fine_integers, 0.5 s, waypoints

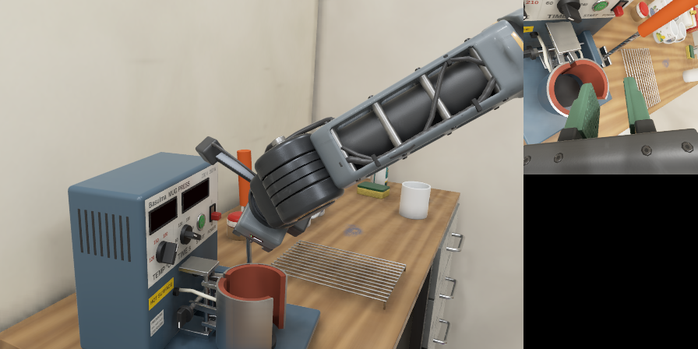R 438 511 247, 84 -3 -54, 43 -56 71, 30. Camera -141 687 475, 92 -29 -26, -29 -96 3
43816,51084,24728,21288,11115,11399,3012

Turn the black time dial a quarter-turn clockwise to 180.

45802,53736,23060,17170,14197,13181,3012
